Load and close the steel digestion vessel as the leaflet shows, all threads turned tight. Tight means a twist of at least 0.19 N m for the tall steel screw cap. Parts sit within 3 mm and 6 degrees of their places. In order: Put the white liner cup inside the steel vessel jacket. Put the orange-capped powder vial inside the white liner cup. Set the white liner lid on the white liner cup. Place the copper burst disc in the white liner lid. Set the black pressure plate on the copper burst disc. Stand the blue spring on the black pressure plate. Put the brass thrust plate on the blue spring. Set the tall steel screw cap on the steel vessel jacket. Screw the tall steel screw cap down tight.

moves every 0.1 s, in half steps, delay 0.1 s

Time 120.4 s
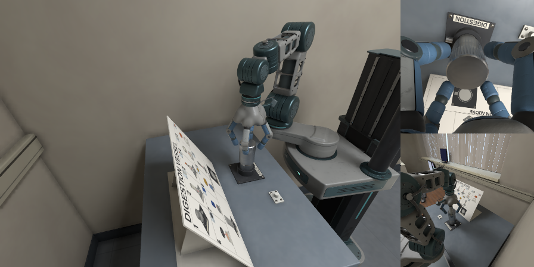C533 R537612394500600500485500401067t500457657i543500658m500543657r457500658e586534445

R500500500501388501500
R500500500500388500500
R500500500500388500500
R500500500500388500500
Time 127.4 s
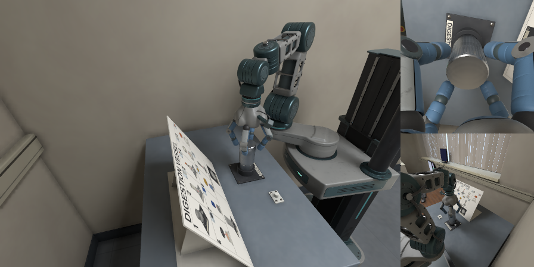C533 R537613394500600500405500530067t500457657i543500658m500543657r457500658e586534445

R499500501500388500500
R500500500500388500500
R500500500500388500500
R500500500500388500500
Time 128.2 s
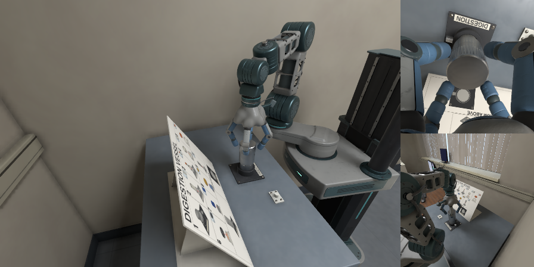C533 R537613394500600500489500401067t500457657i543500658m500543657r457500658e586534445

R500500500500388500500
R500500500500388500500
R500500500500388500500
R500498500501388501500
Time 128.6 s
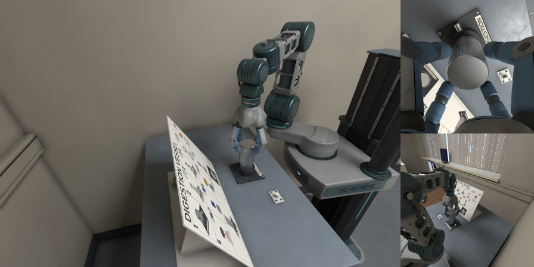C533 R537613394500600500567500425067t500457657i543500658m500543657r457500658e586534445

R500500500501388501500
R500500500500390500500
R500500500500404500500
R500500500500424500500
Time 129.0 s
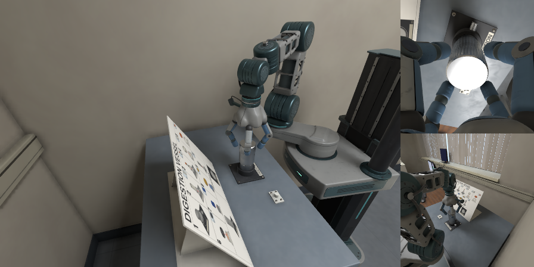C533 R537613394500600500599500488067t500457657i543500658m500543657r457500658e586534445

R500500500500456500500
hold
hold
hold
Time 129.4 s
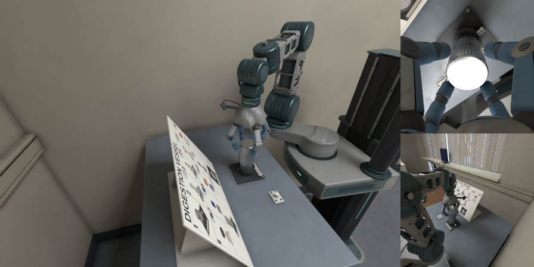C533 R537613394500600500597500524067t500457657i543500658m500543657r457500658e586534445

Rt500504500i494500500m500495500r505500500
hold
Rt500504500i494500500r505500500
Rt500504500i494500500m500495500r505500500
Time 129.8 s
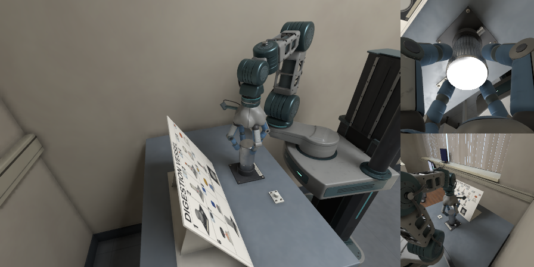C533 R537613394500600500597500524059t500461657i538500658m500539657r461500658e586534445

Rt500504500i494500500m500495500r505500500
Rt500504500i499500499m500500501r501500500
Rt500501500i495500498m500497499r504500499
Rt500504499i490500497m500491497r510500497
Rt500508497i484500495m500485495r515500495
Ri484500495m500485495r516500495
R500500500500514500500t500508497
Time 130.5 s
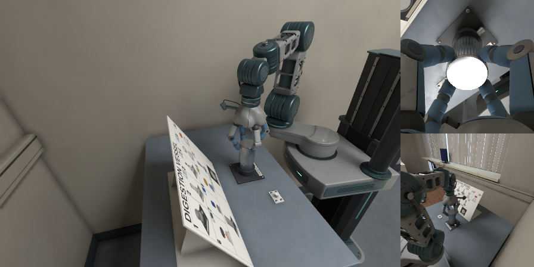C533 R537613394500600500597500524054t500464657i536500658m500537657r463500658e586534445

R501498499500538500500r515500495
R500498500500568500500
R500500500500594500500
R500500500500608500500
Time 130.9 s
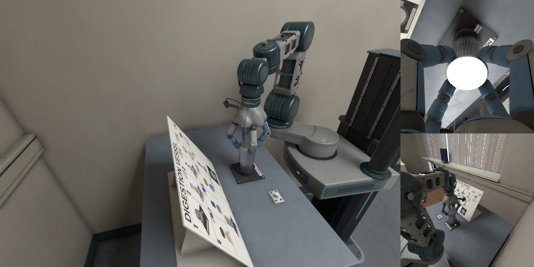C533 R537613394500600500600500496054t500464657i536500658m500536657r463500658e586534445

R500500500500612500500
R500500500500612500500
R500500500500612500500e497498503
R500500500500612500500
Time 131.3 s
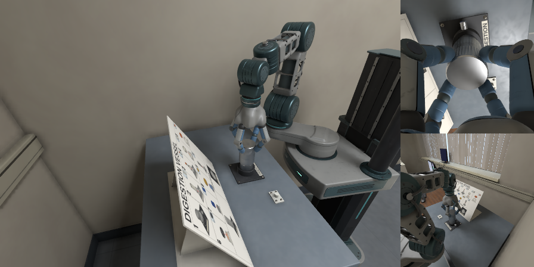C533 R537613394500600500566500425053t500464657i536500658m500537657r463500658e586534445

R500498500500614500500
R500500500500614500500
R500500500500612500500
R500500500500612500500
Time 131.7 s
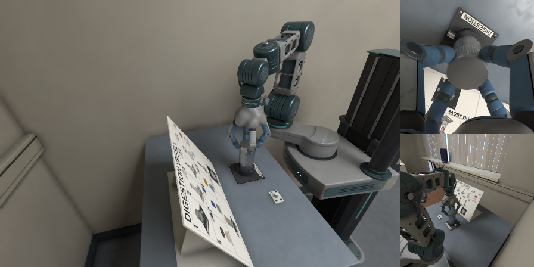C533 R537613394500600500478500402053t500464657i536500658m500536657r463500658e586534445

R499500501500612500500
R499500501500612500500
R499500501500614500500
R500500500500614500500
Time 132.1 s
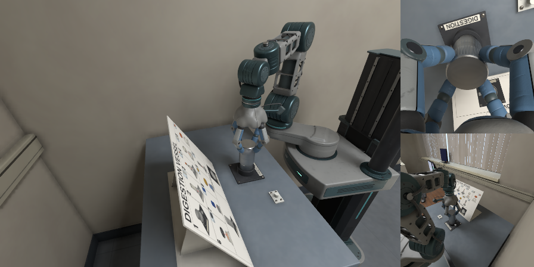C533 R537613394500600500413500450053t500464657i536500658m500536657r464500658e586534445

R500500503500612500500
R500500503500612500500e497498503
R501500501500612500500
R501500501499612499500
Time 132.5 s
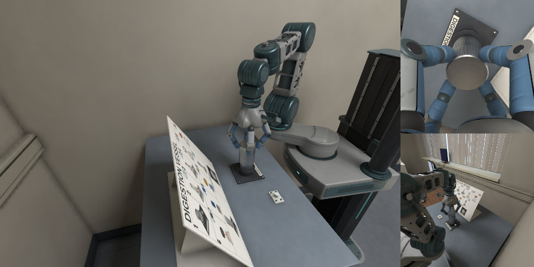C533 R537613394500600500402500521053t500464657i536500658m500536657r463500658e586534445

R500500500499612499500
R501498501500602500500
R501498501500584500500
R501500501500570500500
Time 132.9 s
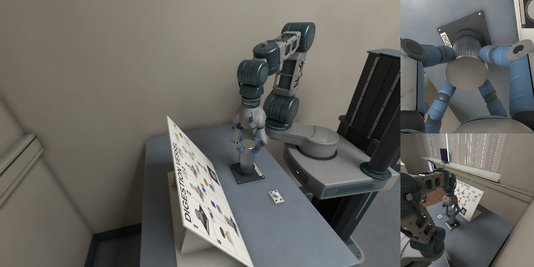C533 R537613394500600500454500589053t500464657i536500658m500536657r464500657e586534445

R501500501500562500500
R501498501500558500500
R501498501500552500500
R501500501500548500500
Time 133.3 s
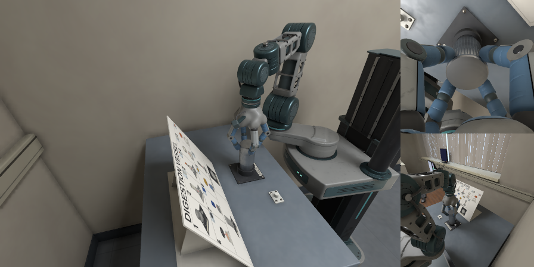C533 R537613394500600500497500600053t500464657i536500658m500536657r464500657e587535445

R500500500500542500500
R500498500500538500500
R500498500500536500500
R500498500500528500500
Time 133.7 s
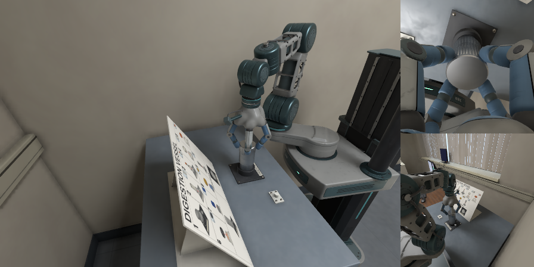C533 R537613394500600500526500597053t500464657i536500658m500536657r464500657e587535444

R501500501500516500500
hold
hold
Rt500506499i488500497m500490497r511500497
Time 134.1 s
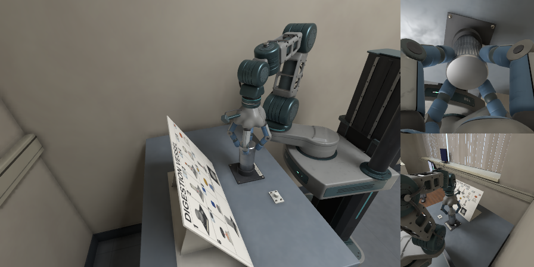C533 R537613394500600500534500594053t500464657i536500658m500536657r464500657e587535444

Rt500502500i496500499m500497499r504500499
R500500500t500499500i501500500m500501500r499500500
R500498500500502500500t500497500i503500500m500503500r497500500
R500490500496494504500t500495500i505500500m500505500r495500500
R501480501494486511500t500485500i516500499m500516500r484500500
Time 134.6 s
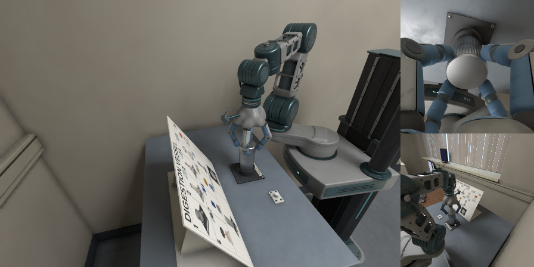C533 R537613394499600499533501595060t500460657i539500658m500539657r461500658e588535445

R506462503494480514500t500488500i514500499m500513500r487500500
R507448505492476515500i510500499
R511434509492474518500i503500500r497500500e517516557
R519426515492472518500m500501500e507516567
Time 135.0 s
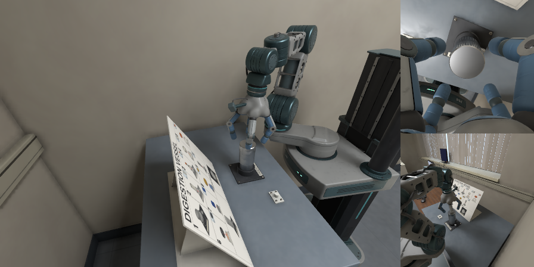C533 R538604395489599493518509598083t500449657i552500657m500551657r449500658e592537451

R525432518491472517500
R523450520492474515500
R520474519495478515500
R515492513495482513500
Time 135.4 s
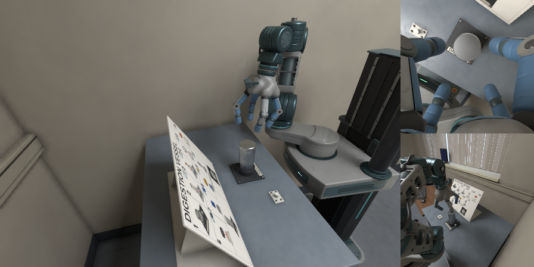C533 R542591399479596483497516599084t500448657i552500658m500551657r449500658e593540466

R508500503498488507500
hold
R500500500500500500500
hold
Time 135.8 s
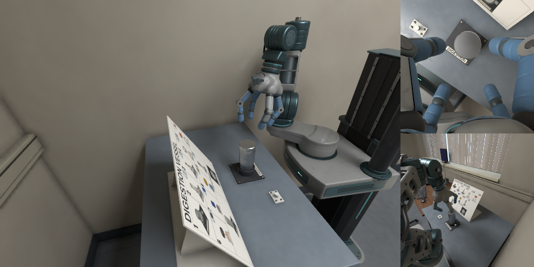C533 R544591400475595480489517598084t500448657i552500658m500551657r449500658e593541472

R500500500
hold
hold
hold
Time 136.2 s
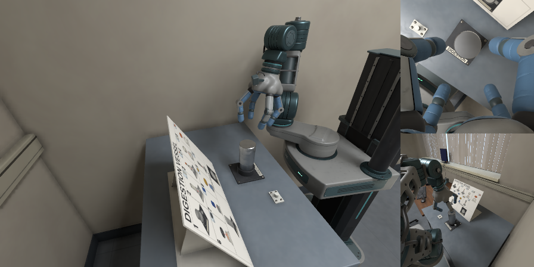C533 R544591400476595480489517598084t500448657i552500658m500551657r449500658e593541472

hold
hold
hold
hold
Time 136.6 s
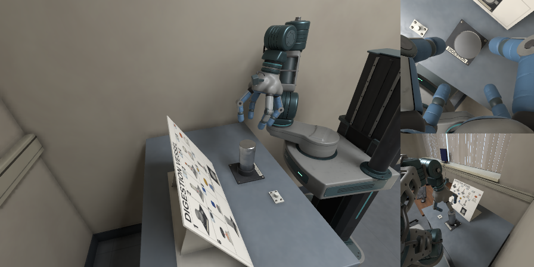C533 R544591400476595480489517598084t500448657i552500658m500551657r449500658e593541472

hold
hold
hold
hold
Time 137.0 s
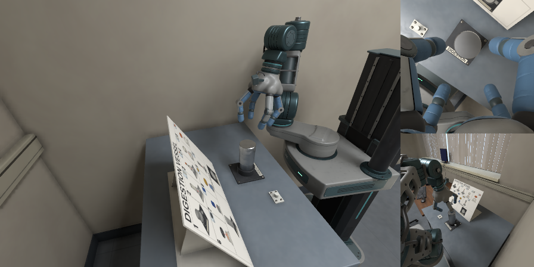C533 R544591400476595480489517598084t500448657i552500658m500551657r449500658e593541472

done
